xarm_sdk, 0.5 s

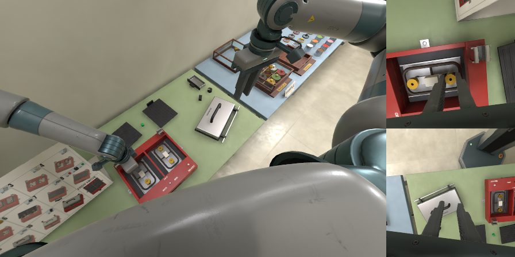R 407 -300 379, 0 0 -100, -19 98 1, 30. L 383 179 56, 0 0 -100, 91 42 0, 23. Base. Camera 119 -22 779, 46 -15 -87, -32 -95 0
right.set_servo_cartesian([407.2, -300.3, 379.4, 179.7, -0.1, -169.2])
right.set_gripper_position(202)
left.set_servo_cartesian([383.0, 178.6, 55.7, 179.8, 0.1, 115.0])
left.set_gripper_position(155)
base.move(0.0, 0.0, 0.0)

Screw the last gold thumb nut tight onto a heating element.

right.set_servo_cartesian([407.2, -300.4, 379.5, 179.7, 0.0, -169.2])
left.set_servo_cartesian([382.2, 178.4, 55.1, 179.8, 0.1, 114.9])
left.set_gripper_position(254)
base.move(0.0, 0.2, 0.0)
